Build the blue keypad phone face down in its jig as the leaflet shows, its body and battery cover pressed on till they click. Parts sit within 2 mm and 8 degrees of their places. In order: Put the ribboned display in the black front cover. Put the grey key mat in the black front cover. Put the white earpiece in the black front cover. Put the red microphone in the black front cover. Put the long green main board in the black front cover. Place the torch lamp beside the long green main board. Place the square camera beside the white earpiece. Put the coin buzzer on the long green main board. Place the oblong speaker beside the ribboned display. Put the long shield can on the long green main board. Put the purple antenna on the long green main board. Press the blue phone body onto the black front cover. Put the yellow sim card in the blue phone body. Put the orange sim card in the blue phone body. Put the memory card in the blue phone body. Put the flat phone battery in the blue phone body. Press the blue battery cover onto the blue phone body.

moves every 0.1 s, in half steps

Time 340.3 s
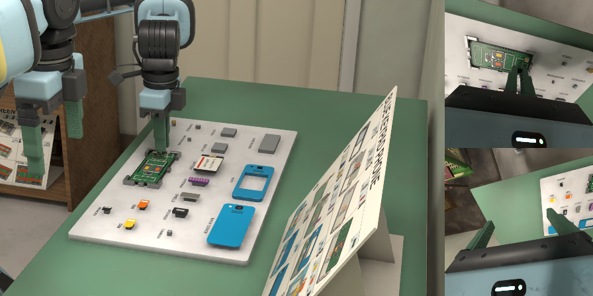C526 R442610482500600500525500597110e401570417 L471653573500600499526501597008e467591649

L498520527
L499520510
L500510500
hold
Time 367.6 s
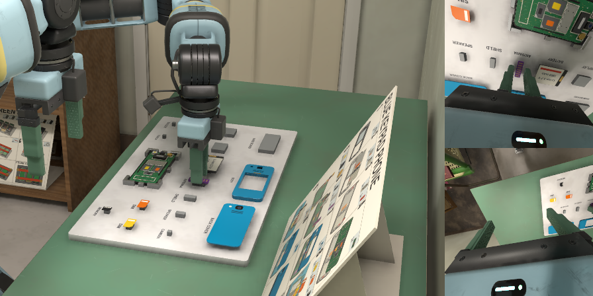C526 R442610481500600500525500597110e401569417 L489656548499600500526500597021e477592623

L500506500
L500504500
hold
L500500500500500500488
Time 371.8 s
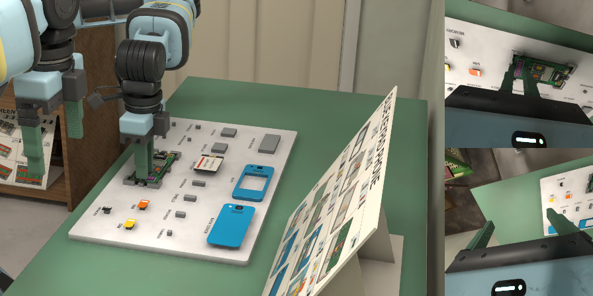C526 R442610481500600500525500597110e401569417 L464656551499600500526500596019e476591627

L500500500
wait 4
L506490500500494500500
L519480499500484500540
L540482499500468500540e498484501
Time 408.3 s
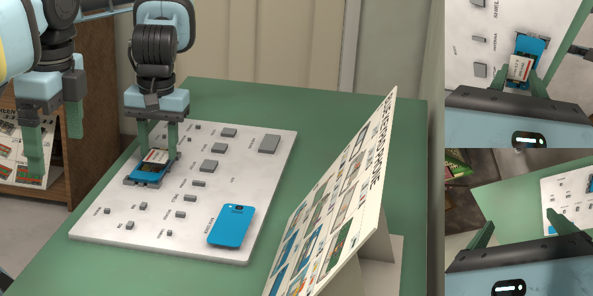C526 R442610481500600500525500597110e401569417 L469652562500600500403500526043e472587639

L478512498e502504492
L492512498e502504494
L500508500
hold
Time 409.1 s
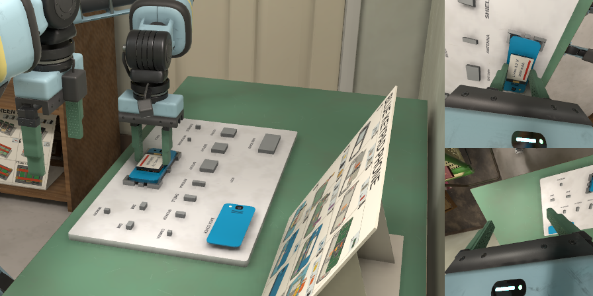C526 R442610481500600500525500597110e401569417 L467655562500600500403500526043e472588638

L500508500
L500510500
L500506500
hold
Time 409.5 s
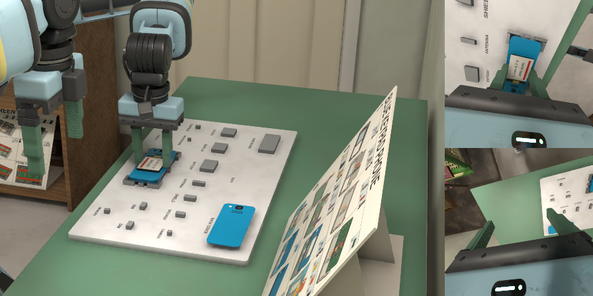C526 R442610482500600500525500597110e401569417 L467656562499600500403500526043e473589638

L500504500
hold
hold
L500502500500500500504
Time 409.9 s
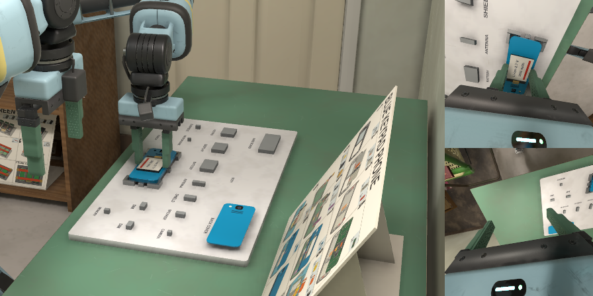C526 R442610481500600500525500597110e401569417 L467656562499600500403500526045e473589638

hold
hold
L500498500
L500494500500500500503
L500490500
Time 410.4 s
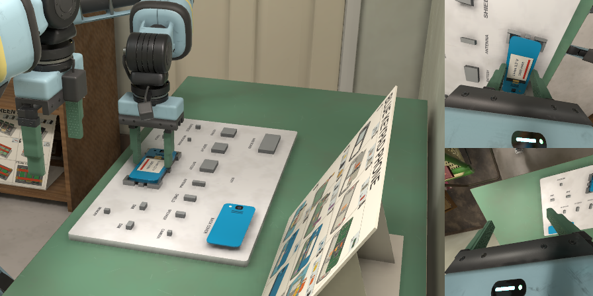C526 R442610481500600500525500597110e401569417 L467656562499600500403499526050e473589638

L500490500
hold
hold
hold
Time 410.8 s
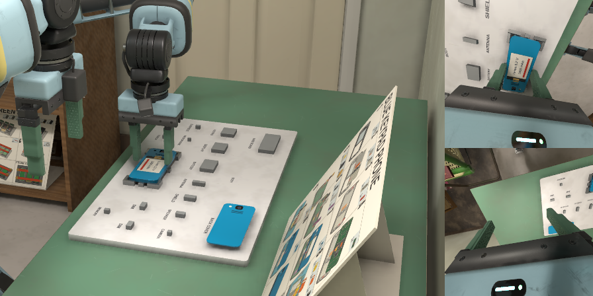C526 R442610481500600500525500597110e401569417 L467654562499600500403500526050e472588638

L504494493500500500514
L514486481
L529488458
L545494438
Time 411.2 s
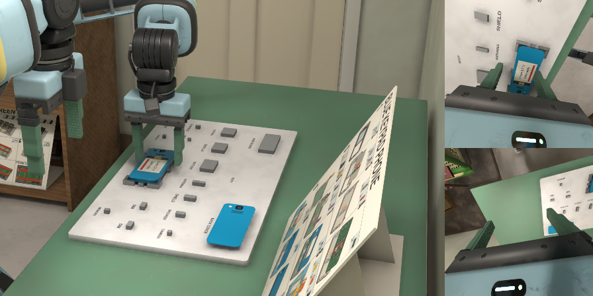C526 R442610482500600500525500597110e401569417 L471652556499600500403499526064e474587634

L556498423500502500500
L560498416500502500500e519498414
L561500412e514498408
L563500412
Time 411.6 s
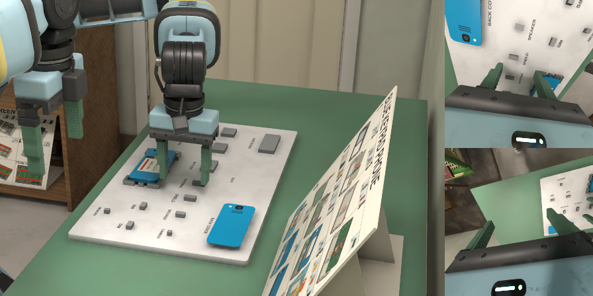C526 R442610481500600500525500597110e401569417 L484652537499600500404499526064e478588615

L563500412498502499500
L563500414
L557502421
L549502431
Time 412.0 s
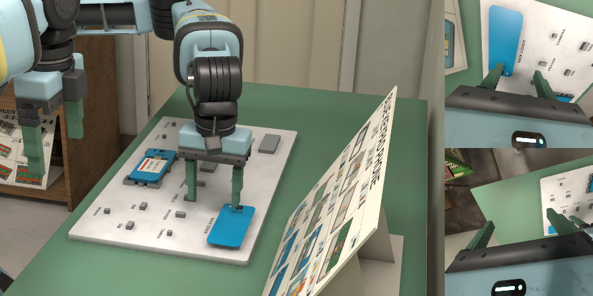C526 R442610481500600500525500597110e401569417 L497652519498600500404498527064e478590595

L542506443501502498500
L533510458
L520514475
L509516490
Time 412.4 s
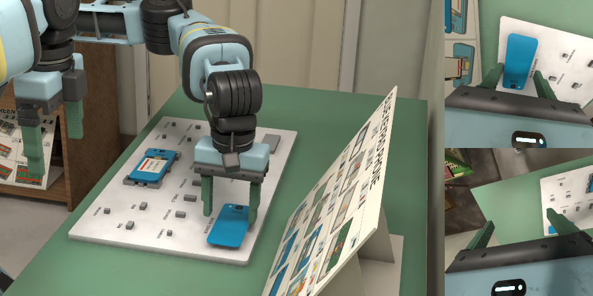C526 R442610481500600500525500597110e401569417 L503655511499600500404498528064e475593582

L503510497
hold
hold
hold
L501504502500496500500
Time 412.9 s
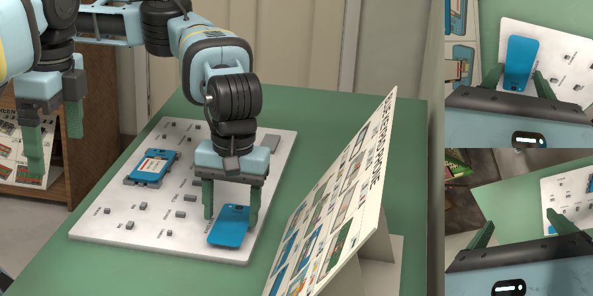C526 R442610481500600500525500597110e401569417 L503656510499600500404499528064e475594582

L503510503
L503510503500498500500
L502508501
hold
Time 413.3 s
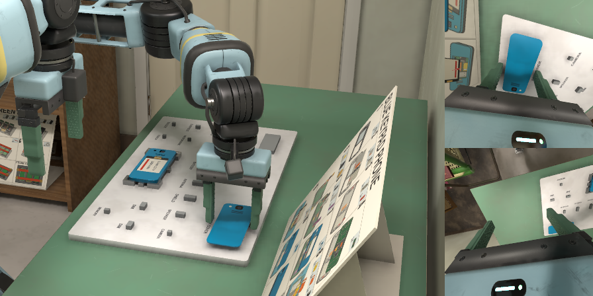C526 R442610481500600500525500597110e401569417 L504657511499600500403499526064e475595582

hold
L500500500500500500488
hold
hold
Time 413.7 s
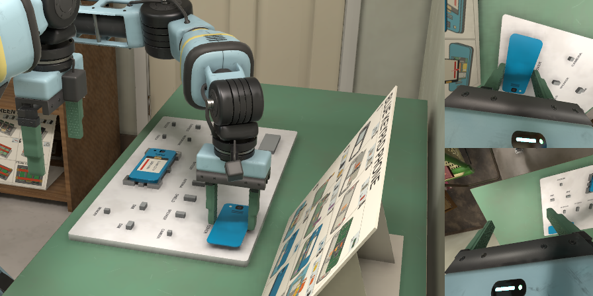C526 R442610481500600500525500597110e401569417 L504658511499600500403499526055e475595582

hold
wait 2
L498488501500500500490
L493474508500500500490
L475472534500500500490
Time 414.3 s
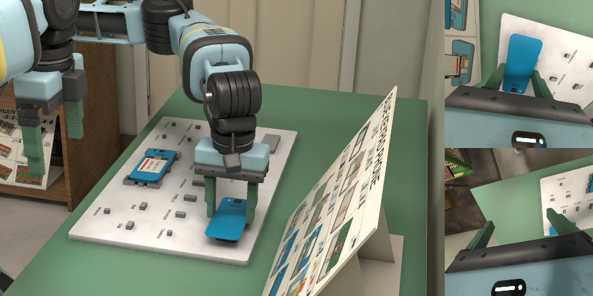C526 R442610481500600500525500597110e401569417 L502654512499600500403499526055e475593583

L457480560
L445488580
L439494588e509482605
L434500591e502482601
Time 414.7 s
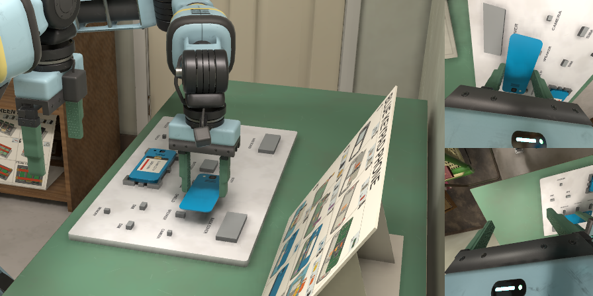C526 R442610482500600500525500597110e401570417 L490652530500600500403500526055e478589603

L434500591
L436500592
L436502592
L440502584
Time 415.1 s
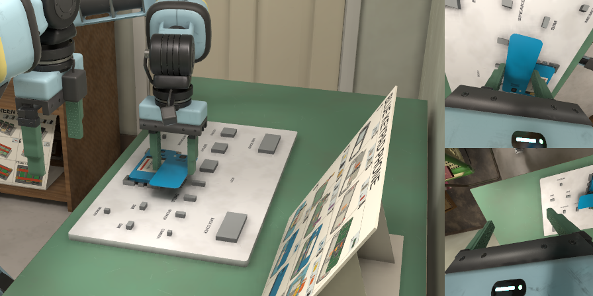C526 R442610481500600500525500597110e401569417 L476652550499600499403500526055e477587624

L446504576
L457506562
L468508547e485498546
L479514527
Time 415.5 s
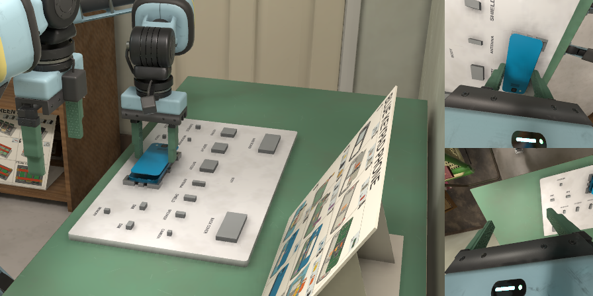C526 R442610482500600500525500597110e401569417 L468653562499600500403499526055e473588638

L490516512
L497510503
hold
hold
L500502500
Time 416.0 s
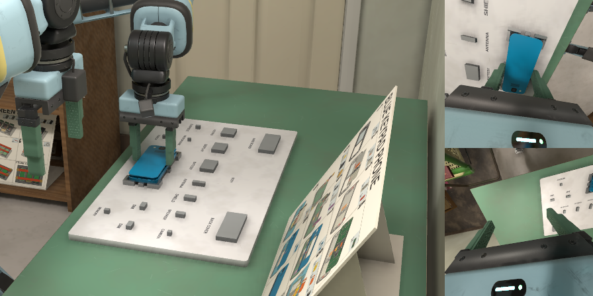C526 R442610481500600500525500597110e401569417 L467655563499600500403499526055e472588639

L500506500
L500506500
L500504500
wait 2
L500506500
L500510500
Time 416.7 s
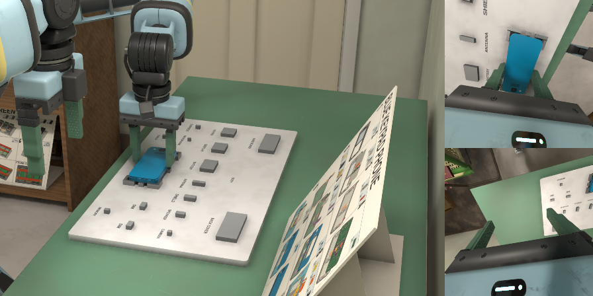C526 R442610481500600500525500597110e401569417 L467656563499600500403499526055e472589639

L500516500
L500520500
L500522500
L500524500
hold
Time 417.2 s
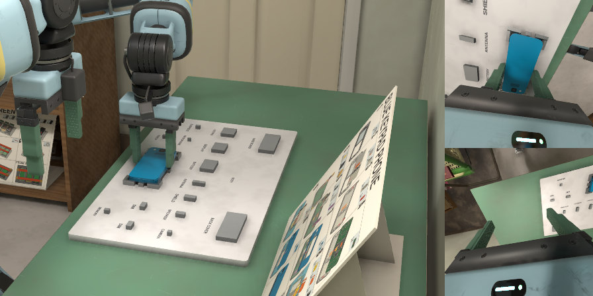C526 R441610482500600500525500597110e401569417 L467656563499600500403499526055e472589639

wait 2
L500516500
L500510500
L500502500
L500496500
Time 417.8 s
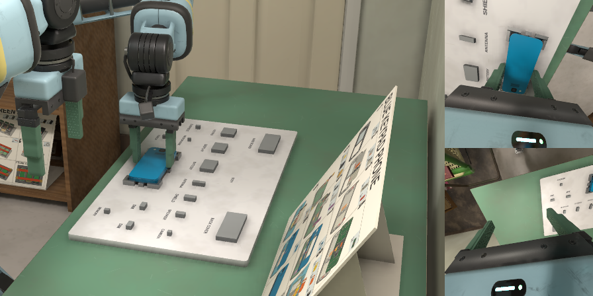C526 R442610481500600500525500597110e401569417 L467656563499600500403499526055e472589639

hold
hold
L500500500
L500504500
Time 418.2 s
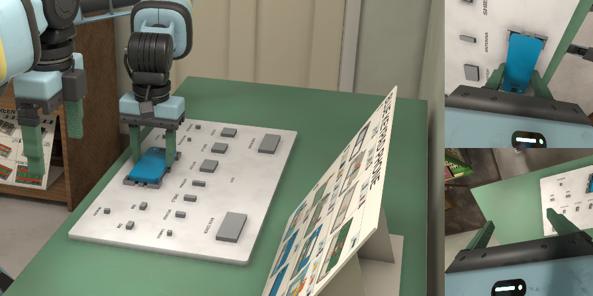C526 R442610481500600500525500597110e401569417 L467656563499600500403499526055e472589639

hold
hold
L500502500500500500510
L500502500500500500505
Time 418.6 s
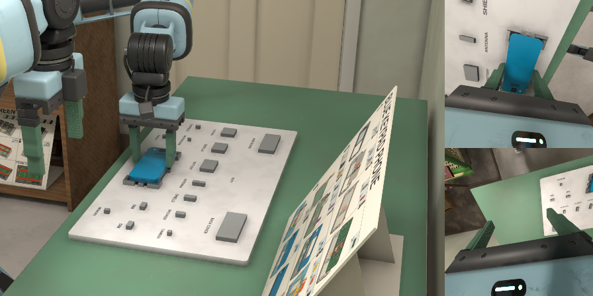C526 R442610481500600500525500597110e401569417 L467656563499600500403499526063e472589639

hold
hold
hold
L500496500
L500492500500500500503
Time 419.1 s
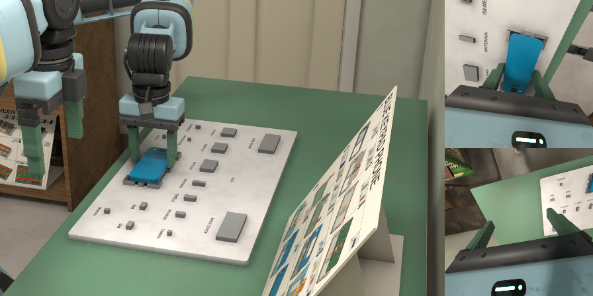C526 R442610481500600500525500597110e401569417 L467656563499600500403499526060e472589639

L500490500
L500490500
hold
hold
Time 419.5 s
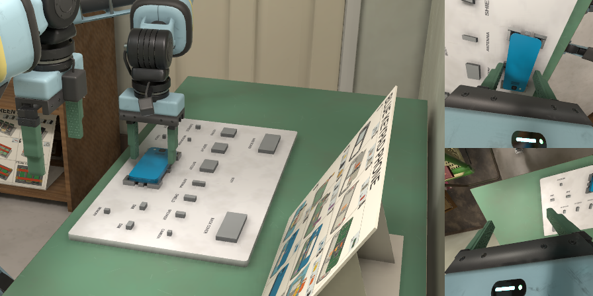C526 R442610481500600500525500597110e401569417 L467654563499600500403499526063e472589639

hold
L500488500499498502517
L498472501
L487448502500500500500e493468502
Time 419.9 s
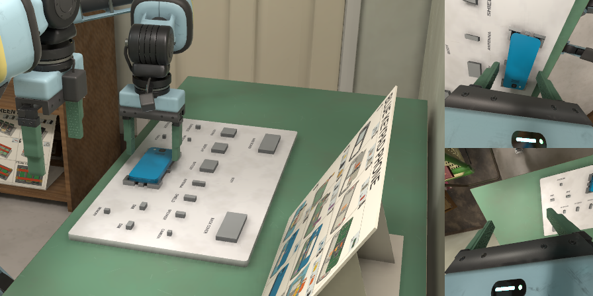C526 R442610481500600500525500597110e401569417 L467651563498600500403498525080e472587640

L474430505e490454507
L469422507
L471426508
L475438507
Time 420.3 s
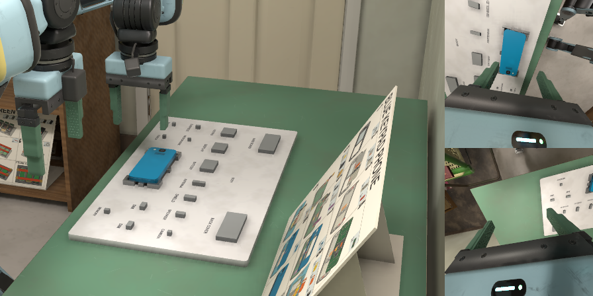C526 R442610481500600500525500597110e401569417 L461635565499600500403499525080e469578642

L480450505
L487466502
L491480502
L496492501
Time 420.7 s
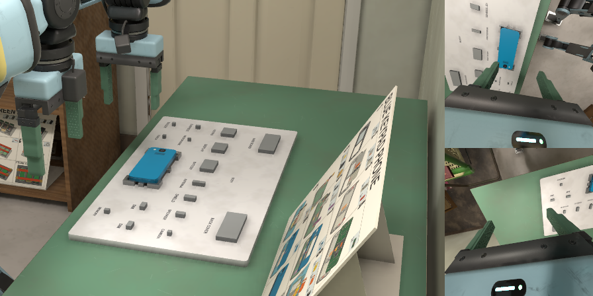C526 R442610481500600500525500597110e401569417 L458627565499600500403499526080e468574642

hold
hold
hold
hold
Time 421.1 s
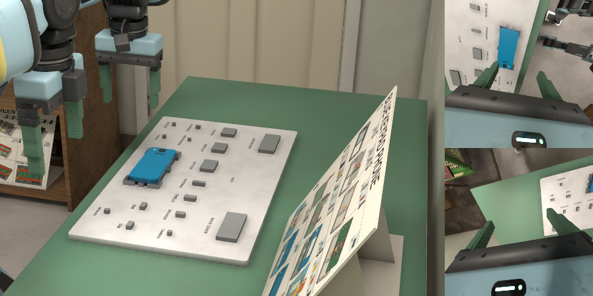C526 R442610481500600500525500597110e401569417 L457627565498600500403499526080e468574642

hold
hold
hold
hold
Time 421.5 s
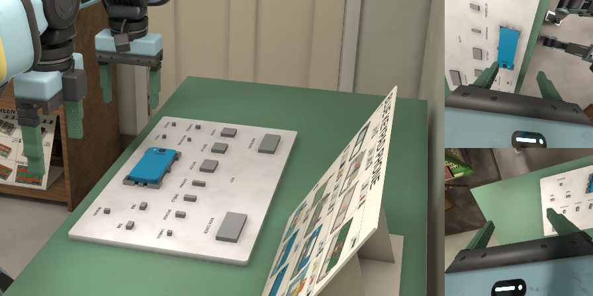C526 R442610481500600500525500597110e401569417 L457627565498600500403498526080e468574642

done
